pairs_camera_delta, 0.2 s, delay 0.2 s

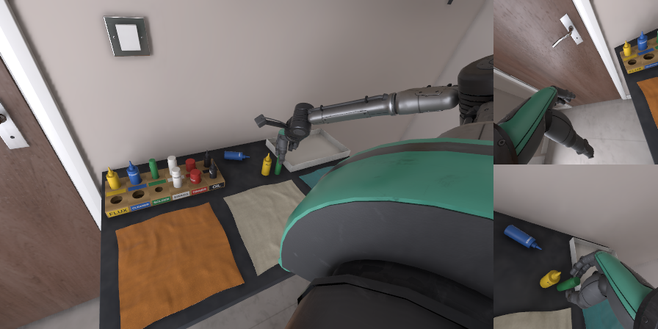R 114 -27 750, -8 77 63, 8 -62 78, 30, tips 15 24 125, 24 69 125, 6 69 125, -10 40 66, -22 39 59. L -385 149 288, -8 77 63, 77 46 -45, 96, tips 15 12 123, 21 -106 124, 4 -106 125, -13 -107 122, -28 -104 102. Base. Head -50 35. Camera 522, 8 -77 -63

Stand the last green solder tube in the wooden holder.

R: position x=+0 y=+4 z=+3 rotation rx=+0.1 ry=+0.0 rz=+0.0 grip=-2 thumb thumb_x=+0 thumb_y=+3 thumb_z=+0 index index_x=+0 index_y=-3 index_z=+0 middle middle_x=+0 middle_y=-3 middle_z=+0 ring ring_x=+0 ring_y=+0 ring_z=+0 little little_x=+0 little_y=+0 little_z=+0 | L: position x=+0 y=+0 z=+0
